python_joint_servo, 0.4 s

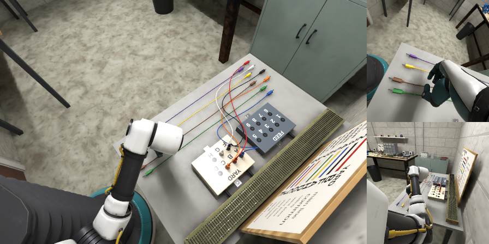R joints 18 18 102 44 -102 -35, 442 -252 57, -21 -5 -98, 62 77 -17, 5, tips 18 33 106, 18 62 108, 6 44 74, -10 40 66, -21 39 59. Torso joints 428. Base. Camera 292 -471 694, 40 25 -88, 45 -89 -5
arm.servo_j([0.305, 0.311, 1.773, 0.761, -1.786, -0.618])
arm.gripper.move(0.005)
arm.move_thumb(0.018, 0.033, 0.106)
arm.move_index(0.018, 0.062, 0.108)
arm.move_middle(0.006, 0.044, 0.074)
arm.move_ring(-0.010, 0.040, 0.066)
arm.move_little(-0.021, 0.039, 0.059)
torso.move(0.428)
base.move(0.000, 0.000, 0.000)

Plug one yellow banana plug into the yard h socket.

arm.servo_j([0.403, 0.254, 1.489, 1.031, -1.893, -0.745])
arm.move_index(0.017, 0.062, 0.107)
arm.move_ring(-0.010, 0.040, 0.065)
